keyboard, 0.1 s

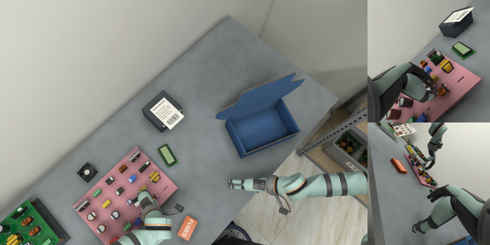R 197 1038 121, -33 94 7, -93 -34 16, 67, tips 12 -1 105, 18 79 105, 4 79 105. L -120 1017 78, 7 99 7, 69 0 -73, 18, tips 13 -25 104, 18 -54 105, 3 -56 105. Base. Camera 1096, 0 94 33, 100 0 0

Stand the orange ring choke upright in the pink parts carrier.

L> d2 f4 w3 k3 j3 thumb -2 10 3 index 1 -7 2 middle 0 -4 2
